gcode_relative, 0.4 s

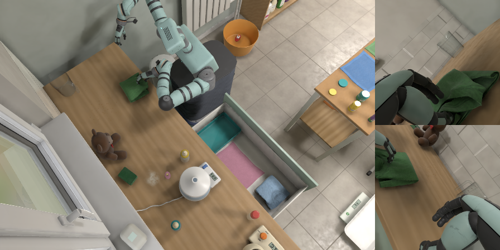R 417 -313 409, 0 0 -100, 92 40 0, 36, tips 13 15 104, 17 64 105, 3 64 106. L 454 -52 290, 49 -11 -86, -84 19 -50, 25, tips 13 -21 104, 18 -59 105, 3 -59 105. Base. Camera 732 912 1883, -20 -32 -93, -82 57 -1

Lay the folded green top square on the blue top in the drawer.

T1 G91 G1 X0.0 Y0.0 Z0.0 A0.0 B0.0 C0.0 S36.0
T2 G91 G1 X-8.3 Y0.6 Z13.3 A1.2 B7.2 C-0.5 S26.9
